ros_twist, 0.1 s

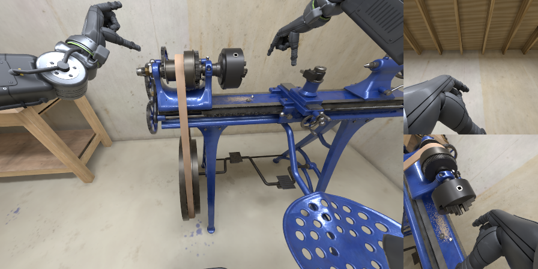R 638 -310 213, 12 -10 -99, 91 42 7, 61, tips 13 -11 103, 13 89 104, 5 37 62, -9 34 56, -18 32 50. L 606 142 301, 78 -61 -17, -43 -31 -85, 61, tips 13 11 103, 13 -89 104, 5 -37 62, -8 -34 56, -18 -33 50. Camera 137 -7 348, 74 -6 -67, -8 -100 0

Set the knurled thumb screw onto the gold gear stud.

right_twist: {linear: {x: 0.020, y: 0.003, z: -0.048}, angular: {x: 0.00, y: 0.00, z: 0.00}}
right_gripper: {position: 0.059}
right_thumb: {thumb_x: 0.001, thumb_y: 0.024, thumb_z: 0.005}
right_index: {index_x: -0.008, index_y: -0.026, index_z: 0.002}
right_middle: {middle_x: 0.000, middle_y: 0.000, middle_z: 0.000}
right_ring: {ring_x: 0.000, ring_y: 0.000, ring_z: 0.000}
right_little: {little_x: 0.000, little_y: 0.000, little_z: 0.000}
left_twist: {linear: {x: -0.017, y: -0.019, z: -0.044}, angular: {x: 0.00, y: 0.00, z: 0.00}}
left_gripper: {position: 0.060}
left_thumb: {thumb_x: 0.000, thumb_y: -0.024, thumb_z: 0.005}
left_index: {index_x: -0.005, index_y: 0.026, index_z: 0.002}
left_middle: {middle_x: 0.000, middle_y: 0.000, middle_z: 0.000}
left_ring: {ring_x: 0.000, ring_y: 0.000, ring_z: 0.000}
left_little: {little_x: 0.000, little_y: 0.000, little_z: 0.000}
